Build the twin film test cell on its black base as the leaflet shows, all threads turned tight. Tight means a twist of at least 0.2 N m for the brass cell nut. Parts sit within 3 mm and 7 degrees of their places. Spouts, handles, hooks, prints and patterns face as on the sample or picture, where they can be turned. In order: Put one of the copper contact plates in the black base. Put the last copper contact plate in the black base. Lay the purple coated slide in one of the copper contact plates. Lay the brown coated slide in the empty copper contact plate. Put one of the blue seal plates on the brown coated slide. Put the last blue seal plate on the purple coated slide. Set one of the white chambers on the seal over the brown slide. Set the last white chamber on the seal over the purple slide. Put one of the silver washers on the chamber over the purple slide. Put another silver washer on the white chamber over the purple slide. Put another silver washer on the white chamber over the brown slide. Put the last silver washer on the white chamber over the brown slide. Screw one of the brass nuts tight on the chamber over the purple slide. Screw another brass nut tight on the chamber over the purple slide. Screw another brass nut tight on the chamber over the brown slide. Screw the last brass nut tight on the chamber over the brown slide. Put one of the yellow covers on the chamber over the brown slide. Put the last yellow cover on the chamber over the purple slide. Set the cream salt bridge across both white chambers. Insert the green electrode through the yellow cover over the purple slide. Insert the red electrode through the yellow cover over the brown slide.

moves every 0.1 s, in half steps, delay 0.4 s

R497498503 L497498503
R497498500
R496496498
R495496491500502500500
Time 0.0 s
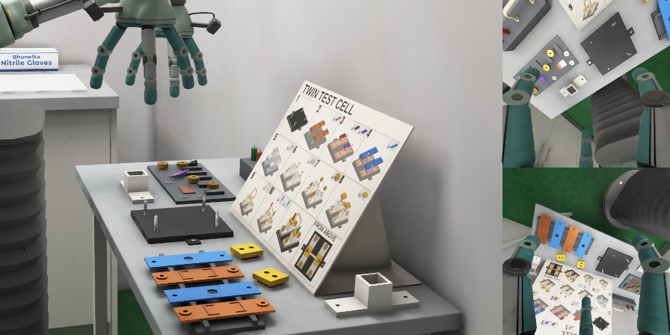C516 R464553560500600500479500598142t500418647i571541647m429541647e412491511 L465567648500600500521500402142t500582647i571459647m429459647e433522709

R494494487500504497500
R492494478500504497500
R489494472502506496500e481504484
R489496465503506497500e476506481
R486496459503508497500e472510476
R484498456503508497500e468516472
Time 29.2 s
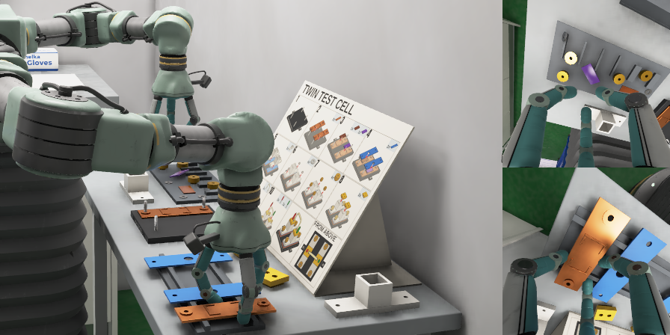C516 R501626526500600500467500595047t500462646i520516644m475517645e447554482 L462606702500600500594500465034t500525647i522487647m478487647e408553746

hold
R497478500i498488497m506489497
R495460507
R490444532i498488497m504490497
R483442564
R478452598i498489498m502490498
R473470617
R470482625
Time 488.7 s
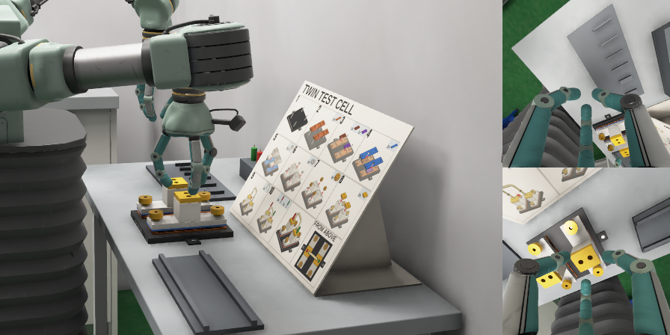C516 R477605612500600500436500423055t500464646i531518647m469517647e491538543 L453592695500600500595500532021t500519647i516491647m484491647e402513739

R507490462 L538498489
R514482433 L570498480
R519478411 L594496472
R523474394 L612496468
R525474387 L618496466
R525472384 L619498467
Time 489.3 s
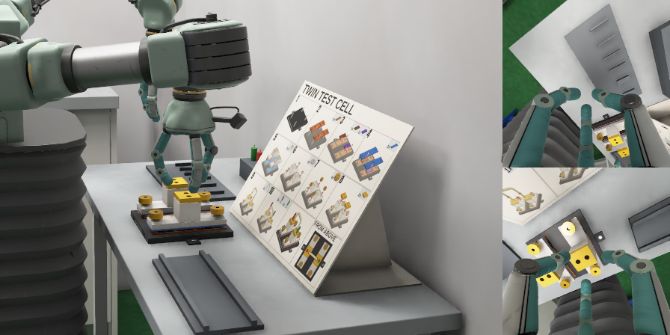C516 R478604609500600500436500423055t500464646i531518647m469517647e490538540 L456593694499600500595500532021t500519647i516491647m484491647e405513737

R525472384 L620498469
R523470386 L620498469
R523470386 L619498470
R525470387499500498500 L616498472
R525472387 L607498475
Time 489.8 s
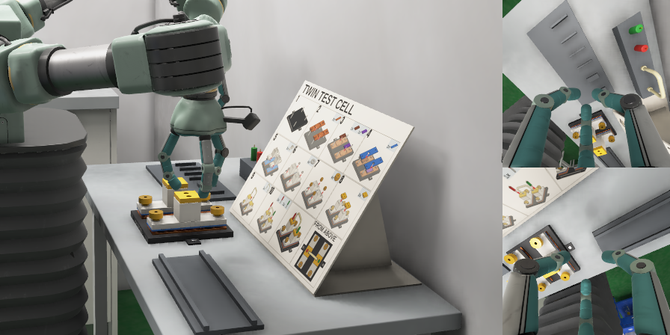C516 R484599585500600501436500423055t500464646i531518647m469517647e479536515 L482592687499600500595501532021t500519647i516491647m484491647e425515724

R523474394 L584496481
R519474402 L556496486
R515478425 L527496495
R508482448
R505490475 L500498503
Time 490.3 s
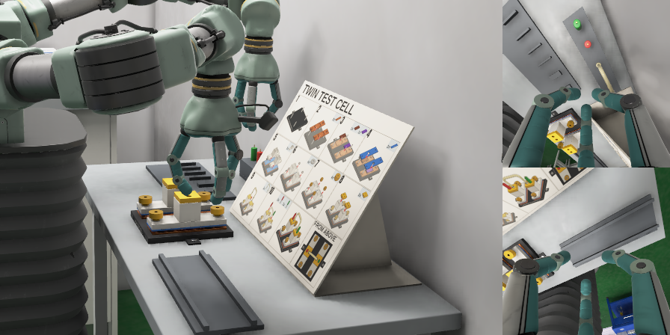C516 R491592556500600501436501424055t500464646i531518647m469517647e458539490 L512593680499600500595501532021t500519647i516491647m484491647e447524699

hold
L497498500499500498500
hold
hold
hold
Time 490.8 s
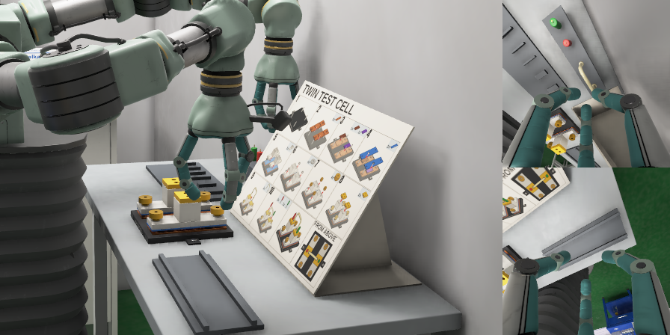C516 R494589542500600501436501423055t500464646i531518647m469517647e452541486 L518592678499600500595501532021t500519647i516491647m484491647e449526694

hold
R497496503
R495496504 L495498504
hold
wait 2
L494510500
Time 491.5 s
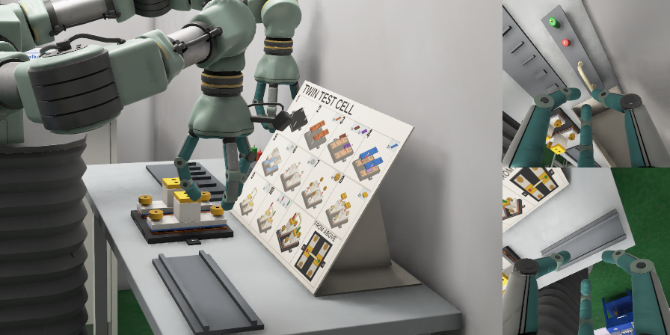C516 R494589541501600500436500423055t500464646i531518647m469517647e452541486 L518592678500600500595500532021t500519647i516491647m484491647e449526695

L494524500
L494540500502498499500
L496546501
L493548501
L494540502
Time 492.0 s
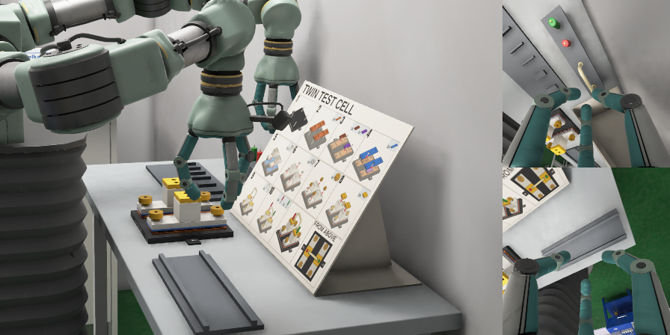C516 R494589542501600500436500423055t500464646i531518647m469517647e452541486 L518594678500600500595500532021t500519647i516491647m484491647e449526695

L496528501
L496518501
L497508500
hold
hold
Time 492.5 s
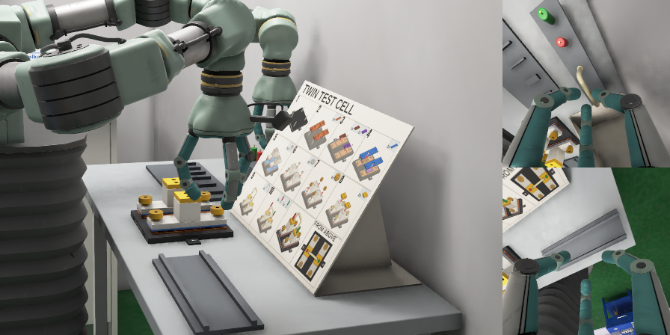C516 R494589542500600500436500423055t500464646i531518647m469517647e452541486 L518604678500600500594500533021t500519647i516491647m484491647e450532697

hold
Lt500495500i496502500m504502500
hold
Lt500495500i495502500m505502500
Lt500495500i495503500m505503500
Lt500500499i495503500m505503500
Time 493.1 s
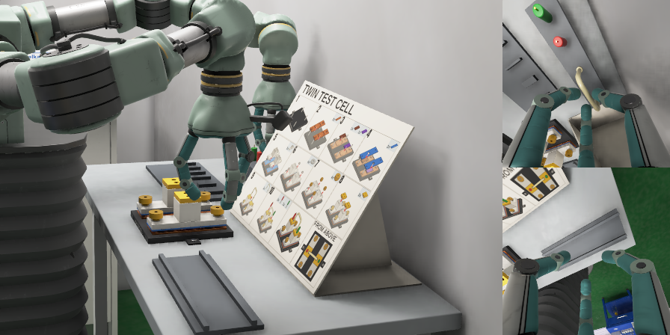C516 R494589542501600500436500423055t500464646i531518647m469517647e452541486 L518606678500600501594500533021t500519647i516491647m484491647e450533697

Li499501500m505504500
Lt500500499m506504499
Li501500499m506504499
Lt500497499i496503498m503503498
Lt500493497i491506495m507505495
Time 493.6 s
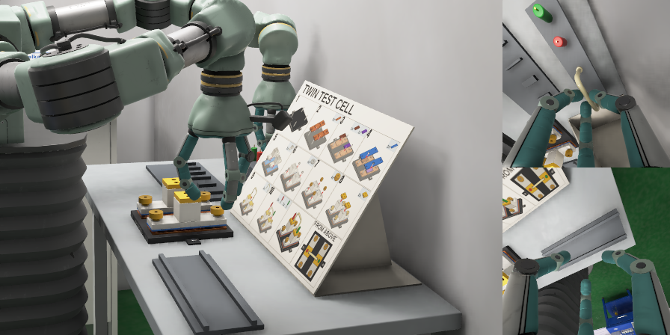C516 R494589542501600500436500423055t500464646i531518647m469517647e452541486 L518606678500600501594500533011t500515647i511493648m489493647e450533697

Lt500489495i486508493m511508492
Lt500488494i487508492m513508491
hold
Lm512508492
hold
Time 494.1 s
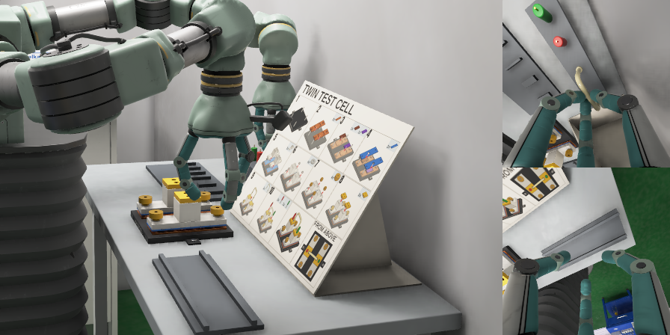C516 R494589542500600500436500423055t500464646i531518647m469517647e452541486 L518606678500600501594500533005t500515647i508495645m494495646e450533697

hold
L496490501
L496480501
L496460501
L493446501
L475434489
L454434476
L425448458
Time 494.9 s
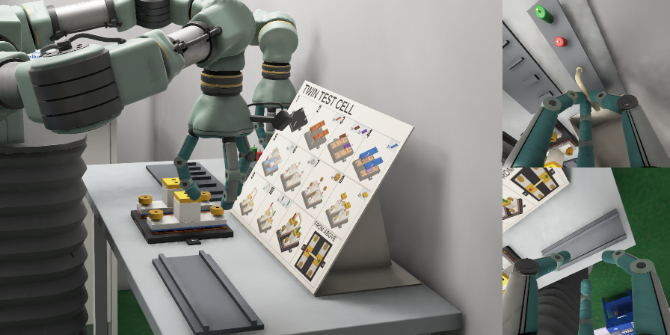C516 R494589542500600500436500423055t500464646i531518647m469517647e452541486 L518604678500600501594500533003t500514646i506496645m495496646e450532697

L404470445
L396484433e467454526
L400486425
R498496501 L409484412
L420480403
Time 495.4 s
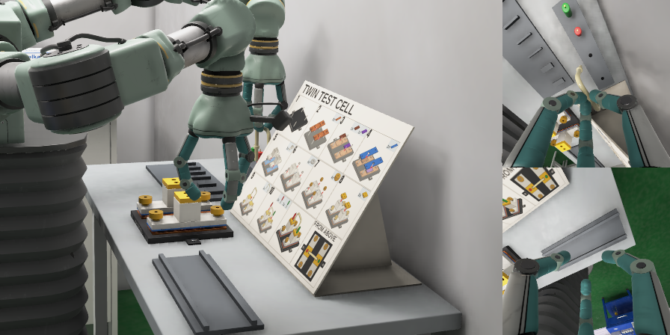C516 R494589542500600500436500423055t500464646i531518647m469517647e452541486 L506591671501600501594499533003t500514646i506496645m495496646e443519702

L430478396
L438474393
L444474390498502501500
L445474392
L447486398
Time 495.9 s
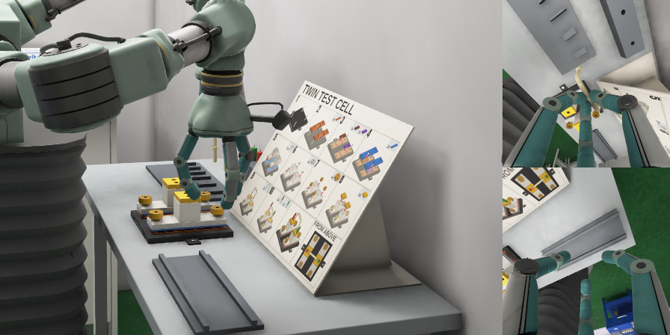C516 R494589542500600500436500423055t500464646i531518647m469517647e452541486 L488588653501600501594499533003t500514646i506496645m495496646e439512702

L454498408
L465516438
L481526469
L492522494
hold
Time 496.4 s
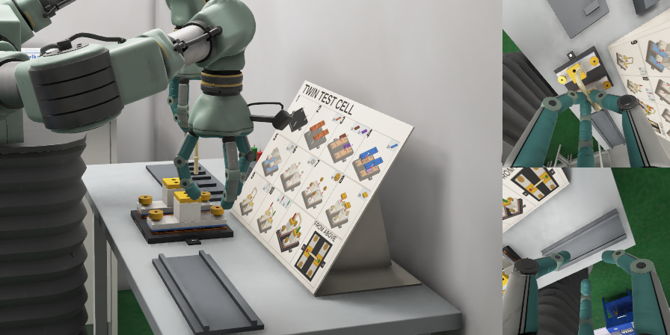C516 R494589542501600500436500423055t500464646i531518647m469517647e452541486 L474584626500600501595499532003t500514646i506496645m495496646e443506686

L497502503
hold
L497498500
hold
hold
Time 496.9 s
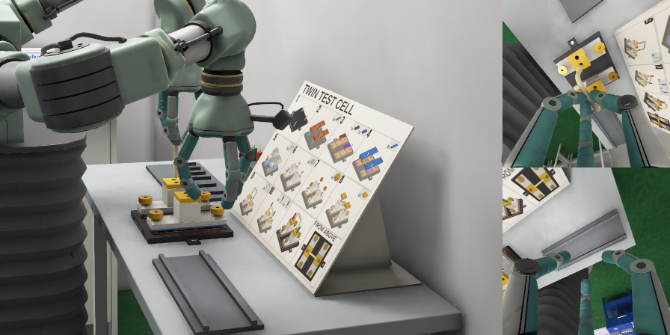C516 R494589542500600500436500423055t500464646i531518647m469517647e452541486 L472588622500600500595500532003t500514646i506496645m495496646e445508683

L498498501
hold
L498498501
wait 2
L498500501
L498504501503498500500
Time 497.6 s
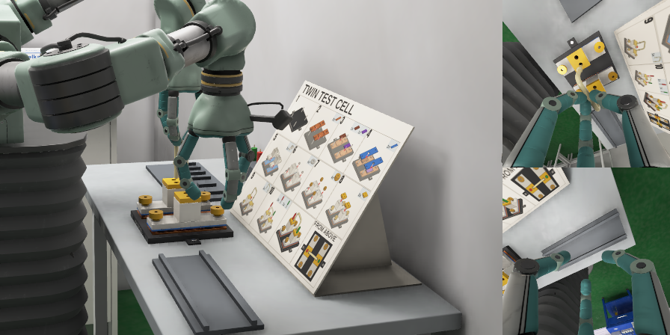C516 R494589542500600500436500423055t500464646i531518647m469517647e452541486 L472588621500600500595500532003t500514646i506496645m495496646e445508683

L500508503504498502500
L498510501
L498510501
L497510503
L497510503
L497510503
L496510501
